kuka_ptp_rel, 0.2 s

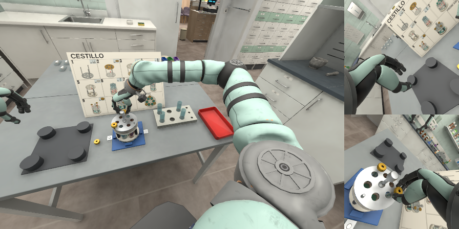R joints 87 67 -75 102 110 -55 13, 540 -139 116, 0 -1 -100, 57 82 -1, 15, tips 14 26 104, 20 54 105, 5 54 104. L joints 118 63 -102 98 103 -56 61, 587 134 202, 0 0 -100, -94 34 0, 29, tips 12 -19 104, 20 -61 105, 5 -61 105. Torso joints 221. Base. Camera 141 -53 495, 52 -47 -71, -60 -79 9

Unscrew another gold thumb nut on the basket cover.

R: PTP_REL {A1 -3.09, A2 -4.89, A3 5.81, A4 -10.54, A5 19.59, A6 -13.51, A7 -28.96}
R: GRIP(0.3)
R: SET_thumb({thumb_x -1.1, thumb_y 0.0, thumb_z 0.3})
R: SET_index({index_x -0.2, index_y -1.0, index_z 0.3})
R: SET_middle({middle_x 0.0, middle_y -1.4, middle_z 0.4})
L: PTP_REL {A1 -0.01, A2 -0.05, A3 0.00, A4 -0.05, A5 0.02, A6 0.00, A7 -0.02}
L: GRIP(29.6)
